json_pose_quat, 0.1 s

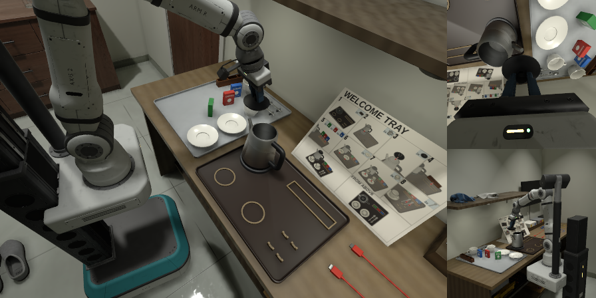R 565 -48 250, 34 3 -94, -10 99 0, 22. Base. Camera 200 -547 682, 30 58 -76, 91 -40 6
{"arm": {"position": [0.565, -0.048, 0.250], "rotation": [0.173, -0.050, 0.984, 0.007], "gripper": 0.022}, "base": [0.000, 0.000, 0.000]}

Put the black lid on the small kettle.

{"arm": {"position": [0.564, -0.099, 0.238], "rotation": [0.174, -0.023, 0.985, -0.001], "gripper": 0.007}}
